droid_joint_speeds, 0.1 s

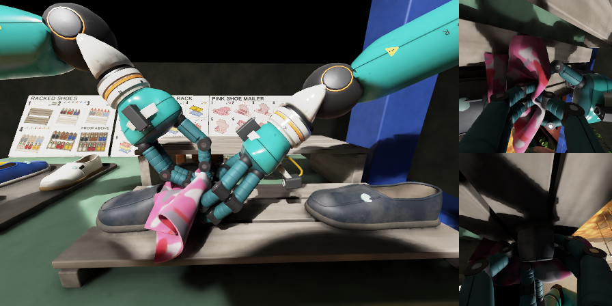R joints 112 60 -102 117 -69 18 59, 424 35 68, -3 74 -67, -100 -3 1, 47, tips 0 -32 145, 12 34 147, -12 31 146. L joints 77 64 -48 122 -90 63 -18, 436 46 98, 3 -59 -80, 2 -80 59, 0, tips 0 7 146, 12 -4 146, -12 -2 147. Torso joints 389. Base. Head 0 15. Camera 190 0 203, 97 0 -26, 0 -100 0

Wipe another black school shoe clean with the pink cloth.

[-0.01, 0.00, 0.01, 0.00, 0.00, 0.00, -0.01, 0.74, 0.000, 0.000, 0.000, 0.000, 0.000, 0.000, 0.000, 0.000, 0.000, 0.05, 0.17, 0.03, 0.02, 0.16, 0.23, -0.03, 1.00, 0.000, 0.000, 0.000, 0.000, 0.000, 0.000, 0.000, 0.000, 0.000, 0.000, 0.000, 0.000, 0.00, 0.00, 0.00]
